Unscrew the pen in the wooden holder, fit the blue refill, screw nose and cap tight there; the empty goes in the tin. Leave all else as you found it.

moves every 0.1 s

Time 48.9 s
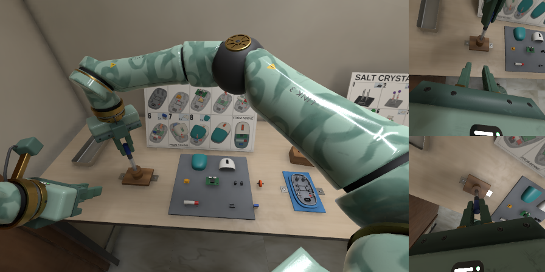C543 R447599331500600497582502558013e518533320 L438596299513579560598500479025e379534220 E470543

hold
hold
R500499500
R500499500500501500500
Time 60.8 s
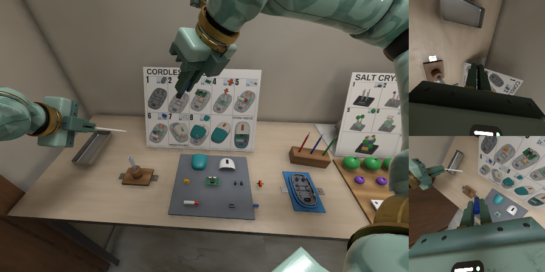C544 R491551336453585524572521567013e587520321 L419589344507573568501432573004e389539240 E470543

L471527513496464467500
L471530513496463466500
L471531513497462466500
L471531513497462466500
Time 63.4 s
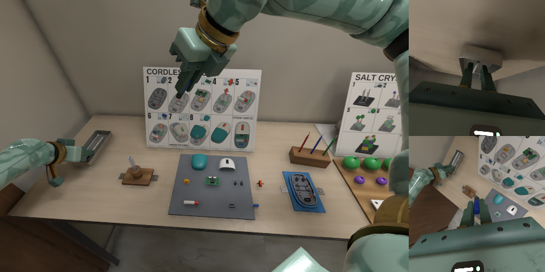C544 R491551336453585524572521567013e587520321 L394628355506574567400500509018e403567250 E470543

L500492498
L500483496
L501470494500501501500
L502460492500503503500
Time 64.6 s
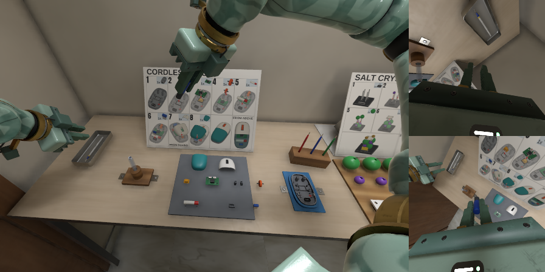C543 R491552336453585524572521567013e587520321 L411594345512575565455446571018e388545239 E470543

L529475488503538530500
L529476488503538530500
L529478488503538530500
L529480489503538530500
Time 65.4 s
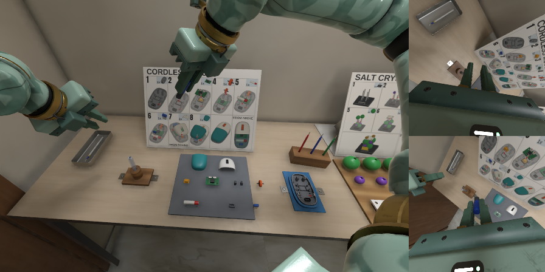C543 R491551336453585524572521567013e587520321 L434577336511580558578457545018e391532242 E470543

L526482490503536528500
L524484490502532526500
L518487493502524519500
L511491496501516512500
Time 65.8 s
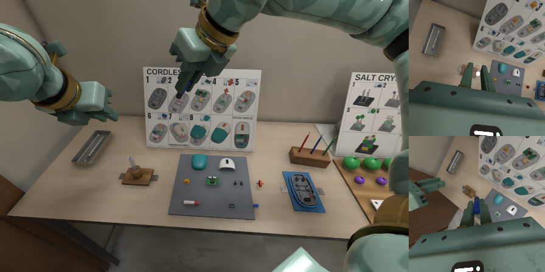C543 R491551336453585524572521567013e587520321 L445569332507582557600495495018e395527245 E470543

L505496497501508506500
hold
hold
hold
hold
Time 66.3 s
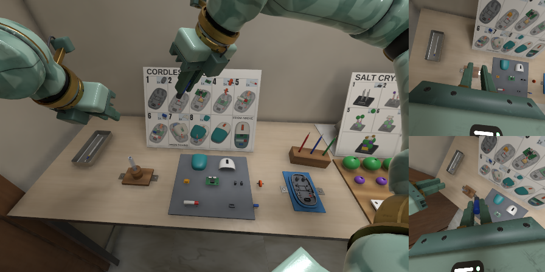C544 R491551336453585524572521567013e587520321 L447568331507582557599501487018e396526245 E470543

B500500499
B500500498
B500499496
B500499495
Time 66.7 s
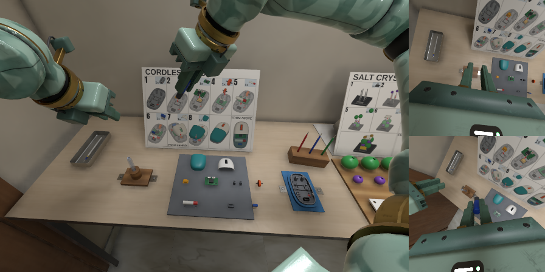C543 R491551336453585524572521567013e587520321 L447568331507582557599500487018e396526245 E470543

B500499494
B501499493
B501499492
B500499490
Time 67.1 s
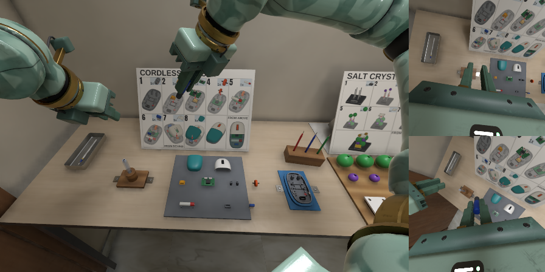C544 R491552336453585524572521567013e587520321 L447568331507582557599500488018e396526245 E470543

B500499489
B501499489
B501499488
B500498486
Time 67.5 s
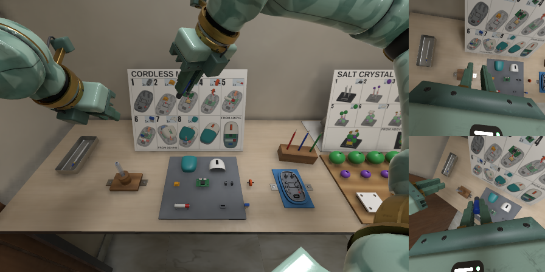C544 R491552336453585524572521567013e587520322 L447568331507582557599500488018e396526244 E470543

B500498486
B501498485
B501498485
B501498484
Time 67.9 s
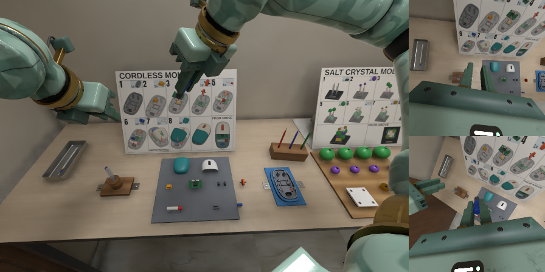C544 R491551336453585524572521567013e587520321 L447568331507582557599500488018e396526245 E470543

B500498483
B500498483
B501498482
B501498482
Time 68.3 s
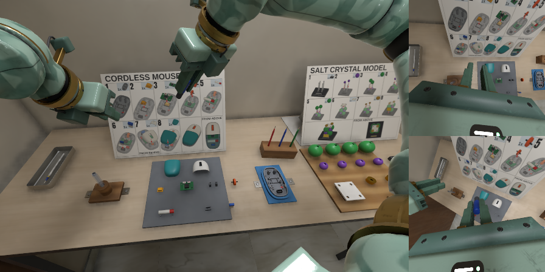C543 R491551336453585524572521567013e586520322 L447568331507582557599501488018e395526244 E470543

B501498482
B501497482
B501497482
B500498482
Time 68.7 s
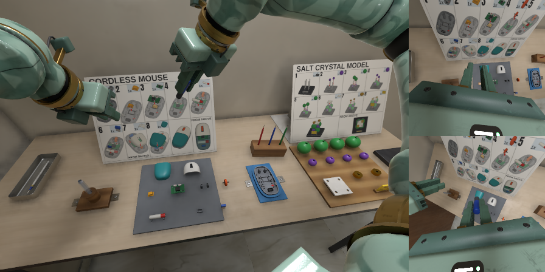C544 R491551336453585524572521567013e586520322 L447568331507582557599501488018e395526244 E470543

B500498482
B501498483
B501498483
B501498483
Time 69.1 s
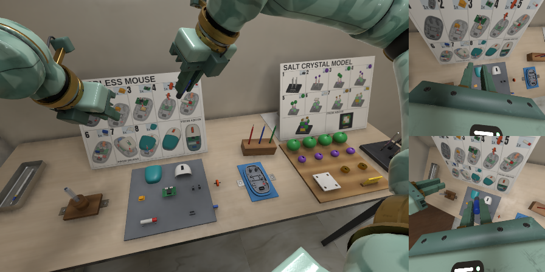C544 R491551336453585524572521567013e587520321 L447568331507582557599500488018e396526245 E470543

B501498483
B501498484
B500498485
B500498485
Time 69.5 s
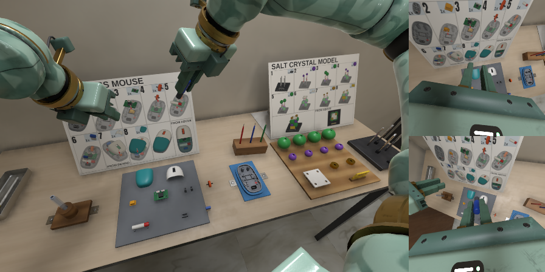C544 R491552336453585524572521567013e586520322 L447568331507582557599500488018e395526244 E470543

B501498486
B501498487
B500498488
B500499489
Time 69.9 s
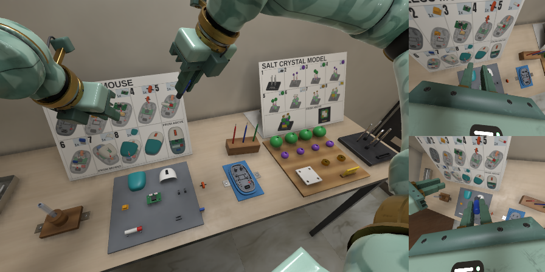C544 R491552336453585524572521567013e587520321 L447568331507582557599500488018e396526245 E470543

B501499490
B501499491
B500499492
B500499493
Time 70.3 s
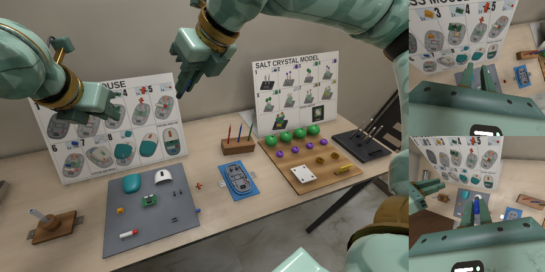C544 R491552336453585524572521567013e587520321 L447568331507582557599500488018e396526245 E470543

B500499494
B500499496
R500500500 B500500497
hold
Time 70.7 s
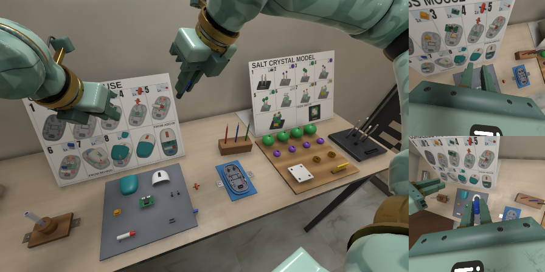C544 R491552336453585524572521567013e587520321 L447568331507582557599501488018e396526245 E470543

hold
B500500499
B500499498
B500499497
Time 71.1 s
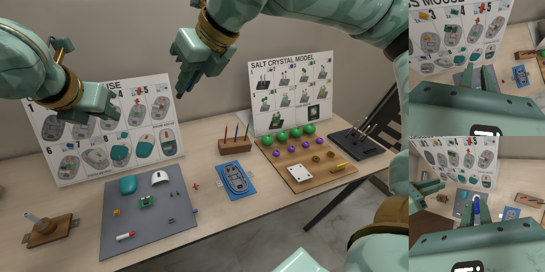C543 R491552336453585524572521567013e587520321 L447568331507582557599500488018e396526245 E470543

B501500496
B501500494
B500499493
B500499492
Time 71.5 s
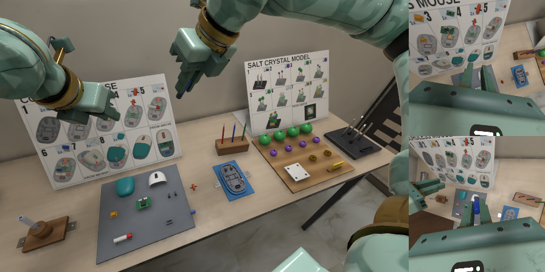C544 R491552336453585524572521567013e587520321 L447568331507582557599500488018e396526245 E470543

B500499491
B500498490
B501498489
B501499488
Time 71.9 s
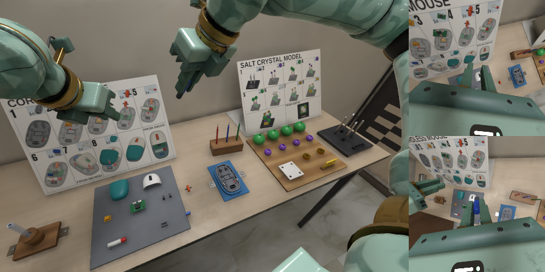C544 R491552336453585524572521567013e586520322 L447568331507582557599501488018e395526244 E470543

B500499487
B500498486
B501498485
B501498485
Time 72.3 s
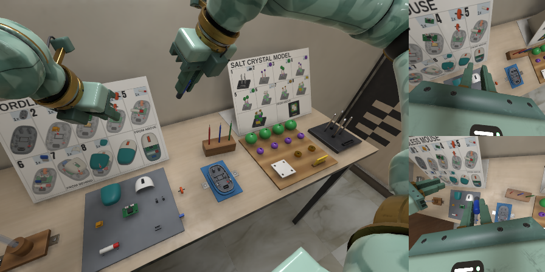C544 R491552336453585524572521567013e586520322 L447568331507582557599501488018e395526244 E470543

B501498484
B501498483
B500498483
B500498483
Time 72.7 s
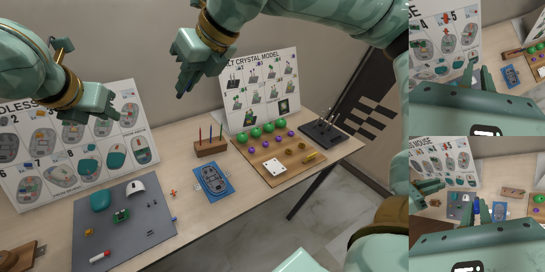C544 R491552336453585524572521567013e586520322 L447568331507582557599500488018e395526244 E470543

B501498482
B501498482
B501497482
B501497482
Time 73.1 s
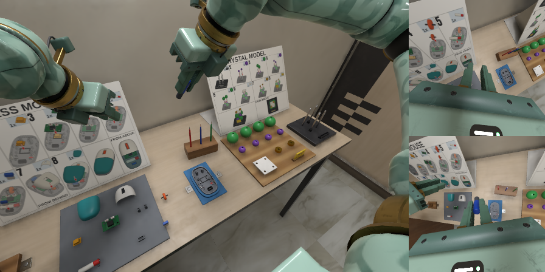C544 R491552336453585524572521567013e587520321 L447568331507582557599500488018e396526245 E470543

B501498482
B500498482
B500498482
B501498483
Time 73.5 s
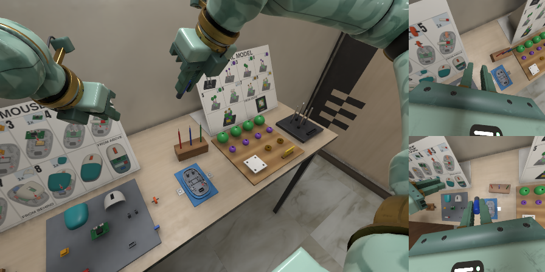C543 R491551336453585524572521567013e586520322 L447568331507582557599501488018e395526244 E470543

B501498483
B501498483
B501498484
B501498485
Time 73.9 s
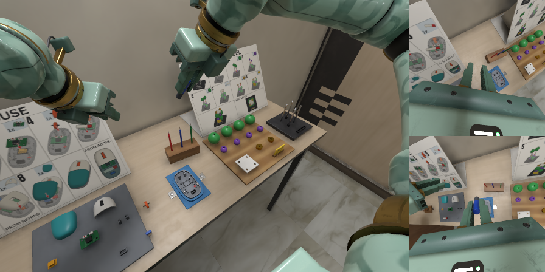C544 R491552336453585524572521567013e586520322 L447568331507582557599501488018e395526244 E470543

B500498485
B500498485
B501498487
B501498488
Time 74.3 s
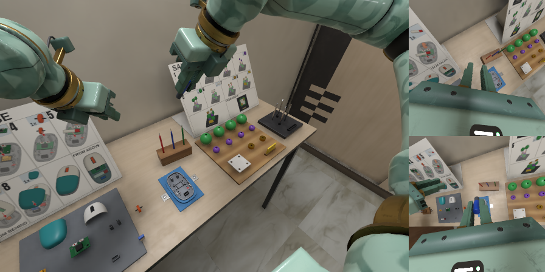C543 R491551336453585524572521567013e586520322 L447568331507582557599501488018e395526245 E470543

B500499489
B500499490
B500499490
B501499491
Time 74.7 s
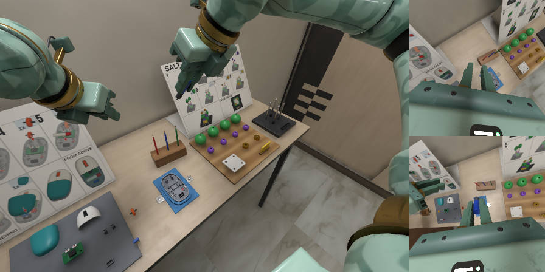C543 R491552336453585524572521567013e587520322 L447568331507582557599501488018e396526245 E470543

B501499493
B500499495
B500499496
B500500496
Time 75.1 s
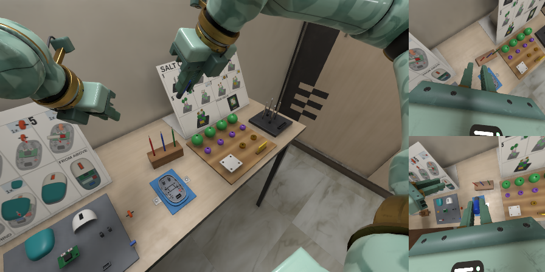C543 R491551336453585524572521567013e587520321 L447568331507582557599501488018e396526245 E470543

hold
hold
B500499499
B500499498
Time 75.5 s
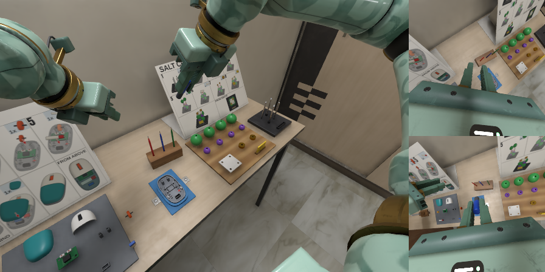C543 R491552336453585524572521567013e587520321 L447568331507582557599500488018e396526245 E470543

B500499496
B500499494
B501499492
B501499491
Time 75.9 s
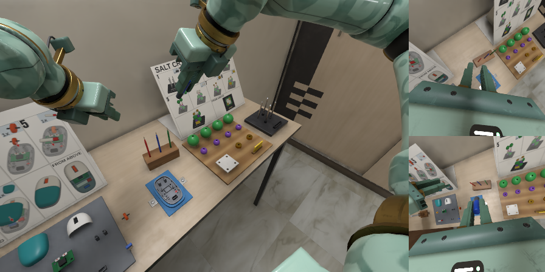C543 R491551336453585524572521567013e587520322 L447568331507582557599501488018e396526245 E470543

B500499489
B500499488
B501499487
B501498486
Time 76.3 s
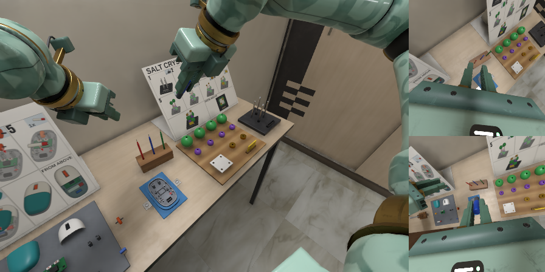C543 R491551336453585524572521567013e586520322 L447568331507582557599501488018e395526245 E470543

B501498485
B500498484
B500498482
B501498482
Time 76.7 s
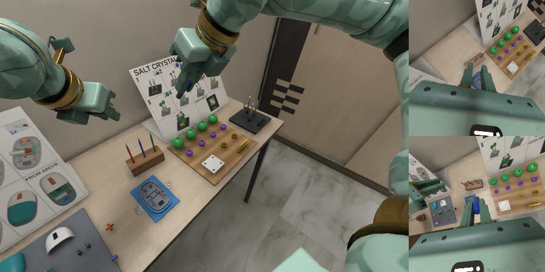C543 R491551336453585524572521567013e586520322 L447568331507582557599501488018e395526244 E470543

B501498482
B501497483
B501497482
B501498483
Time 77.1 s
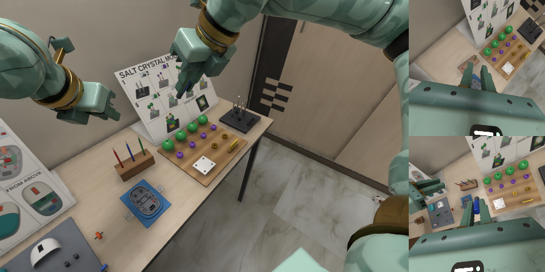C544 R491552336453585524572521567013e586520322 L447568331507582557599501488018e395526244 E470543

B500498483
B500498484
B501498485
B501498485
